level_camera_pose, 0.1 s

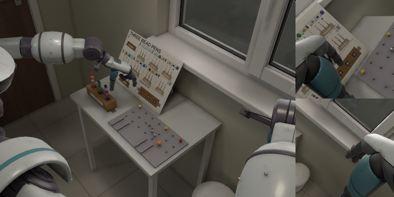R 346 648 506, -1 100 -1, 64 1 77, 119, tips 21 -14 152, 30 130 154, 6 130 155. L -119 951 1152, 5 100 1, -98 5 -20, 64, tips 22 1 155, 22 -112 155, 9 -54 92. Base. Camera 1823, 0 67 74, 100 0 0
R586662377499600499564501577119t500500500i500500500m500500500 L470738538505600501402505480064t500500500i500500500m500500500 B500500500

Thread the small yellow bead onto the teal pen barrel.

L480748537505600501401505484056t500496498i500511500
